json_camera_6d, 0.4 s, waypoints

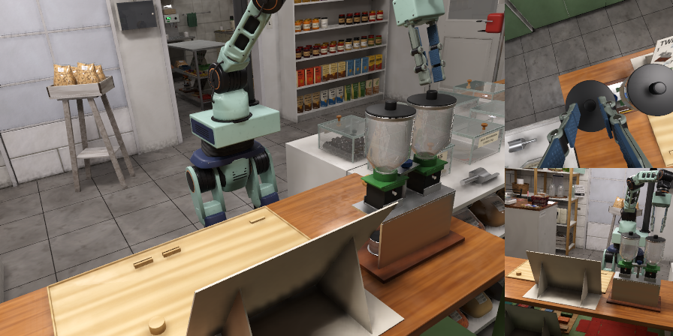R 414 -219 904, 24 97 10, -87 26 -42, 35. Base. Camera 647, -8 -91 -41
{"arm": {"position": [0.414, -0.219, 0.904], "rotation": [0.434, -0.012, -0.901, -0.870, 0.256, -0.423], "gripper": 0.035}, "base": [0.000, 0.000, 0.000]}

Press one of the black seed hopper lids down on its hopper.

{"arm": {"position": [0.417, -0.200, 0.911], "rotation": [0.434, -0.010, -0.901, -0.870, 0.254, -0.422], "gripper": 0.035}, "base": [0.000, 0.000, 0.000]}
